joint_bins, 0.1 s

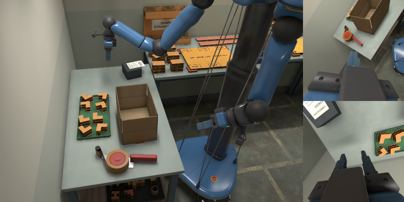R joints 53 27 91 0 -112 163, 392 -631 223, 7 -9 -99, 59 81 -3, 45. L joints 19 12 122 54 -112 -93, 506 188 337, 36 -67 -65, -85 5 -52, 0. Torso joints 789. Base. Camera 1106 542 1048, -51 -55 -66, -75 66 3

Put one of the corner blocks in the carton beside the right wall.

128 128 129 128 128 128 121 128 128 128 128 128 128 0 128 129 125 140
